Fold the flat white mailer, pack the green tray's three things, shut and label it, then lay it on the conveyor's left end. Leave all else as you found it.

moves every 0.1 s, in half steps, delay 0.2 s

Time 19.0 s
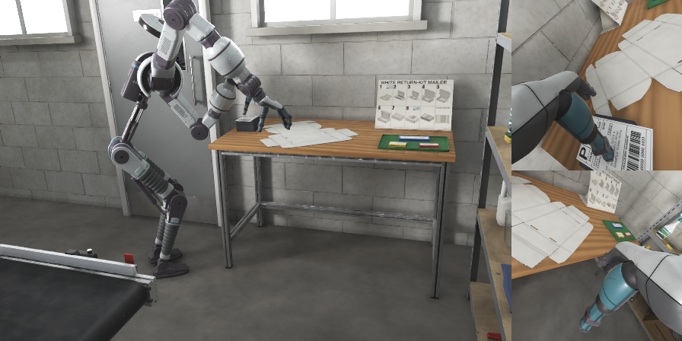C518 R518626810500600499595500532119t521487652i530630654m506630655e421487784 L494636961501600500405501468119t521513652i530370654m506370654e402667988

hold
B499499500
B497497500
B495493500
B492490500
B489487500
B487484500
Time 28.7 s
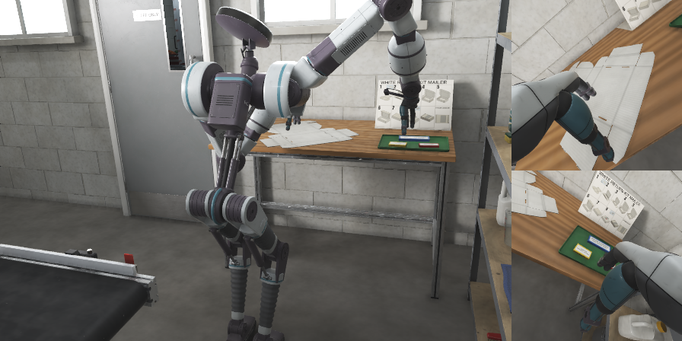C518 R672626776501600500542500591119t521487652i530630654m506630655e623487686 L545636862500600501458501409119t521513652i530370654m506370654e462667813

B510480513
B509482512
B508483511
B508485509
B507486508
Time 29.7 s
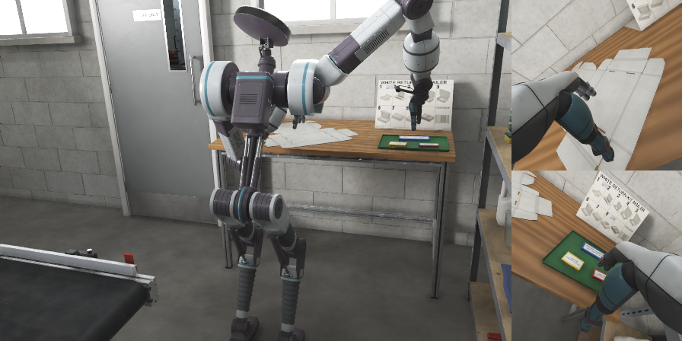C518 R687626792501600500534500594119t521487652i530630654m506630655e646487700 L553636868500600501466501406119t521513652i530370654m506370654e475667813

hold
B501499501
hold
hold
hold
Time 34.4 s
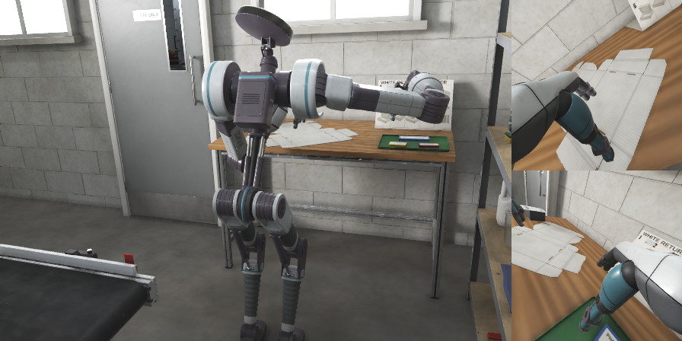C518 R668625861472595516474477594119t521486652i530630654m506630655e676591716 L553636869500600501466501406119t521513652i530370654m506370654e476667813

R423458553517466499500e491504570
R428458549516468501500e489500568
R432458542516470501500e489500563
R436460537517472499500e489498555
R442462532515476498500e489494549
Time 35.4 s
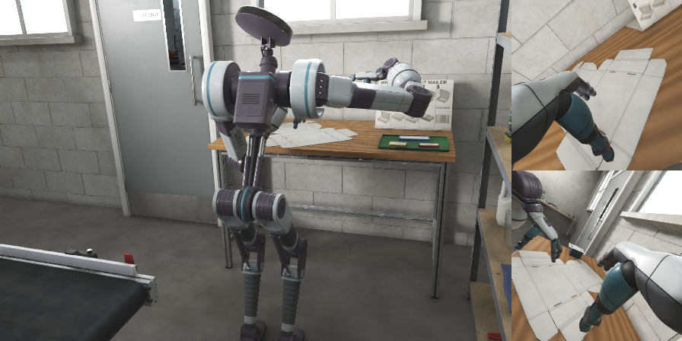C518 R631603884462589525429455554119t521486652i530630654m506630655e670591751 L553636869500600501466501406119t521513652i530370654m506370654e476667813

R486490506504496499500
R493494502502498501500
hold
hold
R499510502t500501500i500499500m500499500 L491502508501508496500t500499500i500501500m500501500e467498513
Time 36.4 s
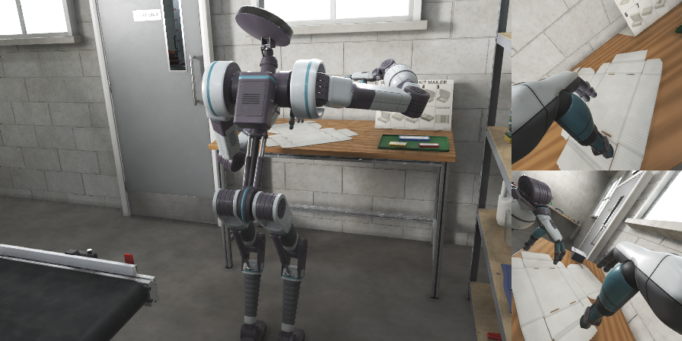C518 R627606886461588526427453550110t522493653i530623655m506624654e669592753 L549637873504600504453505412111t522507653i530377655m506376654e463665817

R501540498t500510500i500490500m500489500 L461508532507534485500t500490500i500510500m500511500
R500538500t500511500i500490500m500489500 L460508534507534485500t500489500i500510500m500511500
R500538500t500512500i500489500m500489500 L461506532507532485500t500488500i500511500m500511500
R500540500t500511500i500489500m500489500 L461506532507532485500t500489500i500511500m500511500
R502538501t500510500i500489500m500489500e499508497 L461508532506534487500t500490500i500511500m500511500
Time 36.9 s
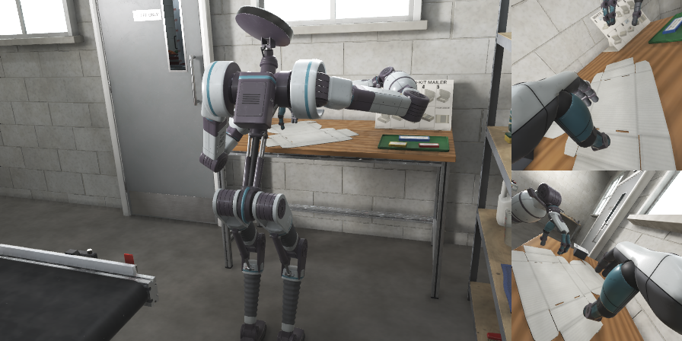C518 R627617886461588527427453550073t522511653i530605655m506605654e668598752 L538639882518598507427519434074t522489653i530395655m506395654e437664815

R500538500t500509500i500489500m500489500 L460508534506534487500t500491500i500511500m500511500
R500538500t500509500i500489500m500489500 L462508534506532487500t500491500i500511500m500511500
R500540500t500509500i500489500m500489500 L462508534506532487500t500491500i500511500m500511500
R500538500t500509500i500494500m500495500 L463506532506532487500t500491500i500506500m500505500
R500538500t500508500i500495500m500495500 L460506534506532487500t500492500i500505500m500505500
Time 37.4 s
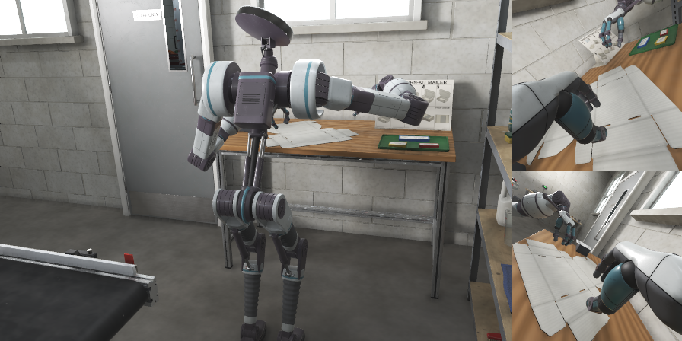C518 R627628886461588527427453550042t522525653i530587655m506588655e667601751 L528641891531595506413531462042t522475653i530413655m506412655e423661814

R500538500t500502499i500496499 L463508532506534487500t500496499i500506499m500503499
R500540500t501509498i500490498m500494499 L462508534506534487500t500501500i500502500m500501500
R500540500t500501500i500499500m500499500e496510501 L465508533506532487500t500499500m500501500
R500536500t500503500i500498500m500499500 L467506532507530490500t500495499i500503499m500501500
R500528500t500510498i500496499m500497499 L473506525505524491500t501485496i500509497m500505498
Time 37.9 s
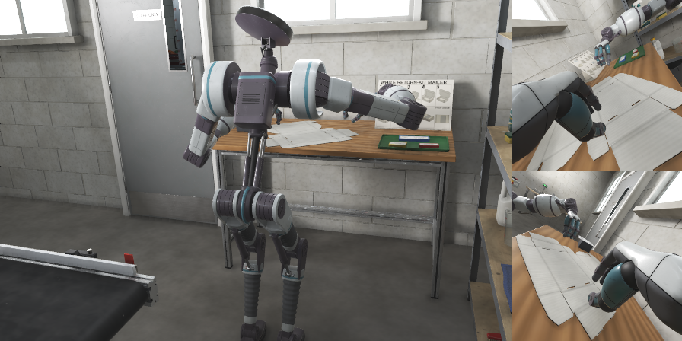C518 R627638886461588526427453550023t522535652i530578654m506581654e666606751 L518642899543590500410543492031t522469653i530419655m506417654e419657817

R500522500t499499500i500503500m500501500 L480504517504518495500t500499500i500499500m500501500
Rt499497501 L491502510
L497500503500502500500m500498501
hold
hold
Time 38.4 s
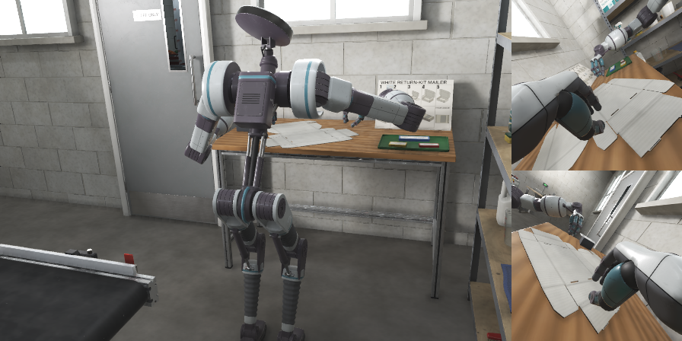C518 R627643886461588526427453550026t521535653i530581654m506582654e665608751 L514643903547588497412547506026t522465653i530419654m506419654e421654821

hold
Le473484506
Le446464512
R500500500 L497498501e436454516
Le439450514
Le443450514
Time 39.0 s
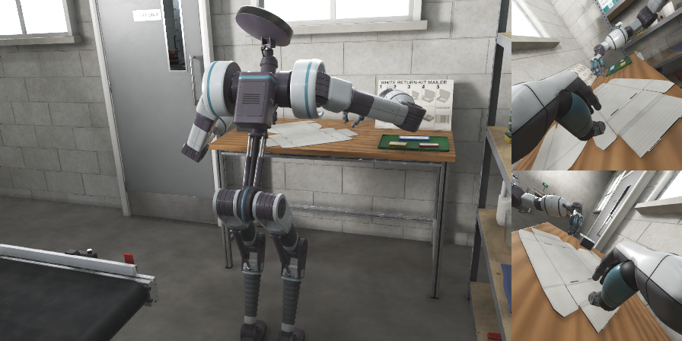C518 R627643886461588526427453550028t521534653i530582654m506582654e665608751 L514643903547588497412547506028t522466653i530418655m506418654e412648823

Le447448515
Le450446514
Le453444515
Le458446514
Le464446514
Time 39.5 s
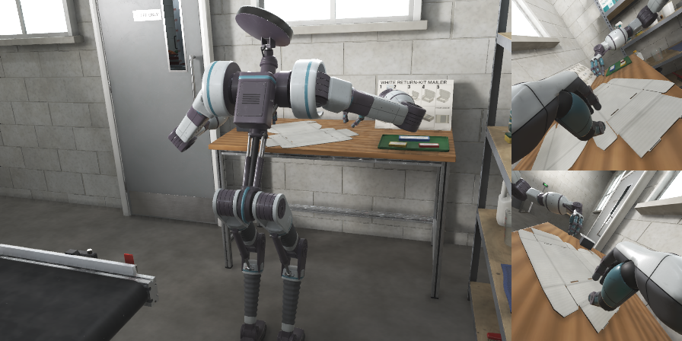C518 R627643886461588526427453550028t521534653i530582654m506582654e665608751 L514643903546588497412547506028t522466653i530418655m506418654e400636826

Le469450513
hold
hold
hold
hold
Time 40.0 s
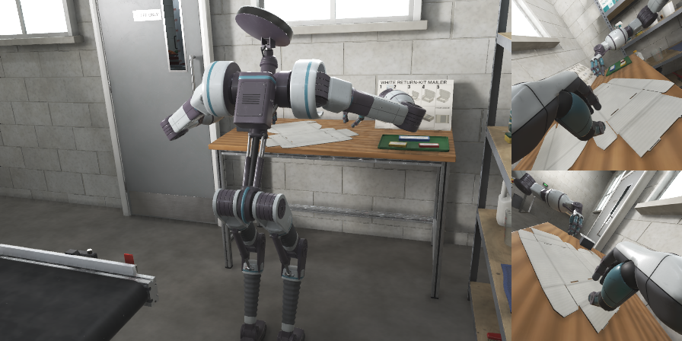C518 R627643886461588526427453550028t521534653i530582654m506582654e665608751 L514643903547588496412547506028t522466653i530418655m506418654e391624830

R501532498 L498532499
R503560497e492520500 L497562497e502518488
R503568497e491522501 L499568497e502518486
R502550501 L501552498
R497534501 L501534496
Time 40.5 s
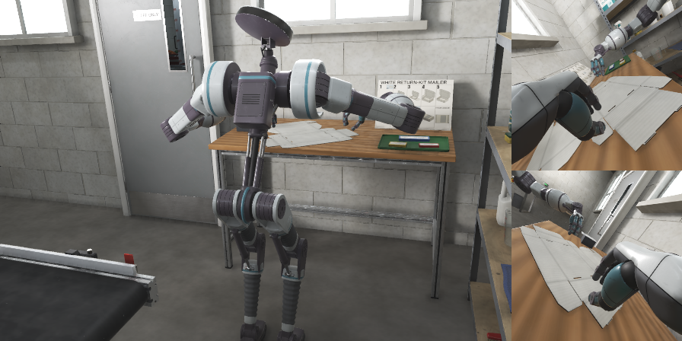C518 R628651885461588526427453550028t521534653i530582654m506582654e664611751 L514652903547588496412547506028t522466653i530418655m506418654e392627827

R493518502 L504518493
R489508507 L511508491
R484508510 L518508489t500502501
R481506507t501498500 L519508493
R482506498 L517506499t500504501
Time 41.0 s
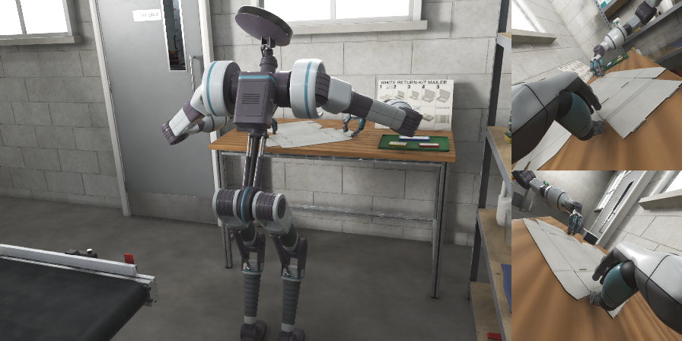C518 R627657886461588527427453550027t521535653i530582654m506582654e662614752 L515657901547588497412547506026t521464652i530418655m506418654e393629826

R482506476 L515508511t500504501
R483506455t503499501e519496453 L514510523t500503501
R483506447 L514510529
R481508446t505499501 L513510533t497503501
R477508447t506500501 L514510536t496503501
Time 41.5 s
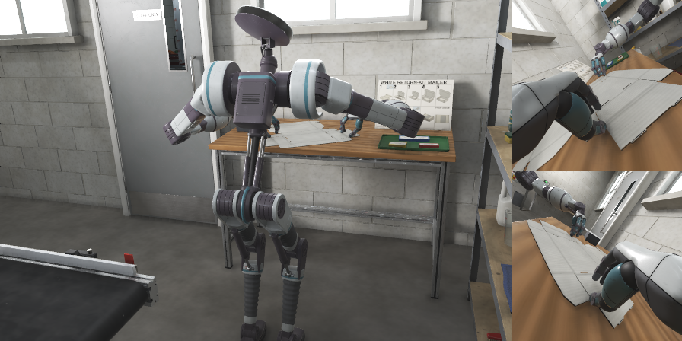C518 R622657882462589527427453550028t518533653i530582654m506582654e664613747 L517657903547588496412547506028t524466653i530418655m506418654e395630828

R474508448 L516510536t495503500
R472508449t507500501e512490454 L518510535
R472508449 L520512536t495503500
R469508451 L522512536t495502500
R467508452 L526510537e535498523
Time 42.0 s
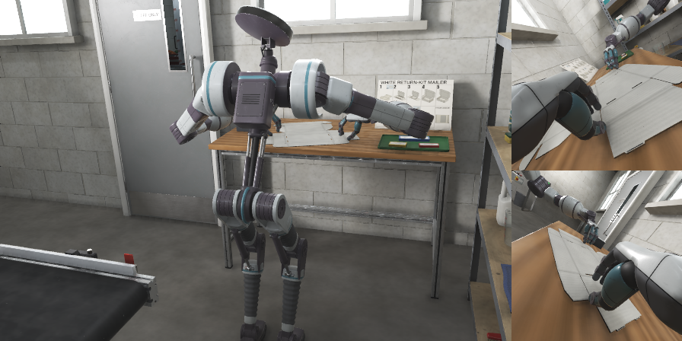C518 R617657867462589527427454550028t520534653i530582654m506582654e669611733 L520657912547588496412547506028t523466653i530418655m506418654e403630833

R464508455 L528510538t496503501
R463508457 L528510536
R467506465t503498500 L524510531t498504501
R475506471e505490478 L519508525
R488502479t501497500 L510506520
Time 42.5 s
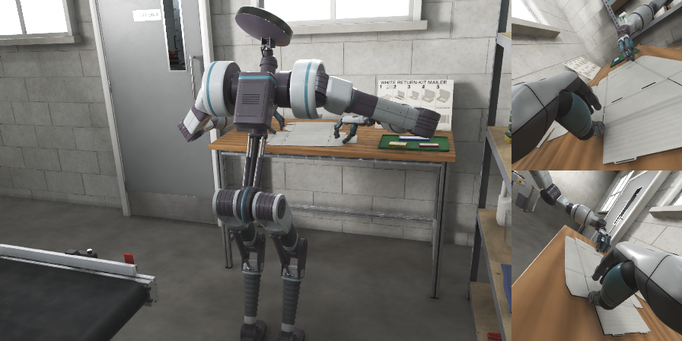C518 R609657854462588527427453550027t523535654i530582654m506582654e671608721 L526657922547588496412547506027t520465653i530418655m506418654e413629840

R498494485 L503498518t498505501
R505474483t499497500 L497478518
R507456479t498499500 L491458514
R503456482498500499500t498501500 L482456478502500501500t502499499
R497470489t498502500 L472468435501500503500t502497499e430492470
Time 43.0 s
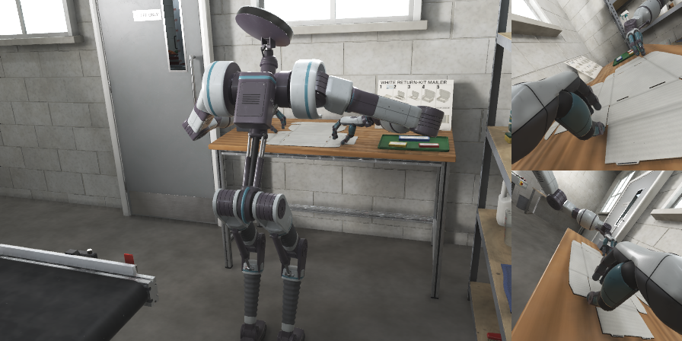C518 R607655848461588527427453550029t524532653i530582654m506582654e673605716 L528655927547588496412547506030t519469654i530418655m506418654e418628843

R495480494499500497500 L467480410t502497499e413494456
R497484497 L465484403499500502500e412492452
R497486497499500497500 L466488401t501499500e415490450
R497488497 L467488399499502502500
R497486497497500497500 L467486399499502504500
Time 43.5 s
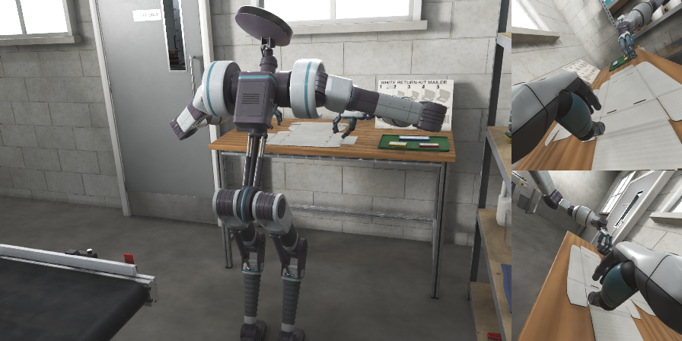C518 R607647846463589526426455550028t522534653i530582654m506582654e674600713 L521647911545589498411545506029t521467653i530418655m506418654e400625835

R497486497 L466486401
R497488497 L468488408497502501500e431466453
R497490497499500497500 L473490420497502501500
L485492453
L495500484
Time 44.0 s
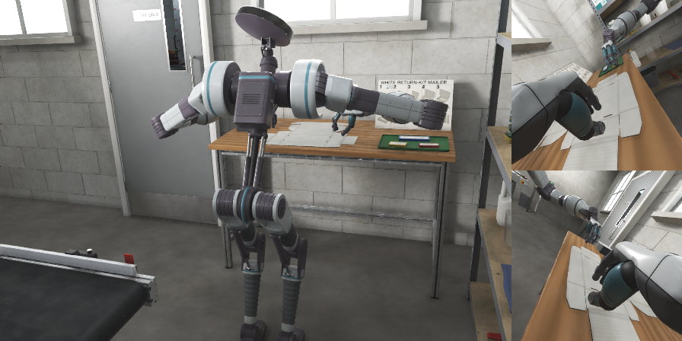C518 R606643845464590524426457551028t522534653i530582654m506582654e675598713 L512643884543590498410543506028t521466653i530418655m506418654e379619821

hold
R502500501
R500504500 L500504500
R500528500 L501528498
R499554502e495516509 L501554496
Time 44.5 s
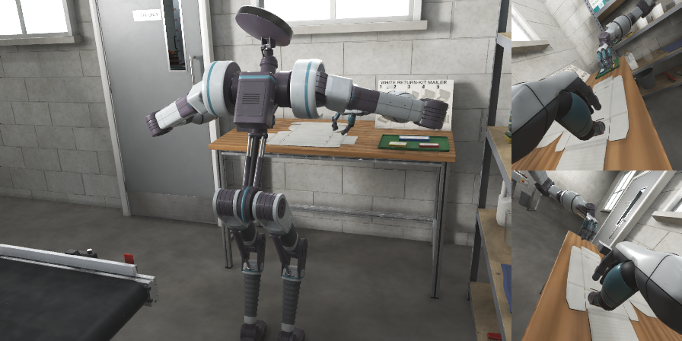C518 R606642844465591524425458551028t522534653i530582654m506582654e675597713 L510643878542591497410542507028t521466653i530418655m506418654e375616818

R496564505 L501566496
R496560505 L501560498500498500500
R497544501 L501542498
R497522501 L503522497
R493510502500500500500 L508510496
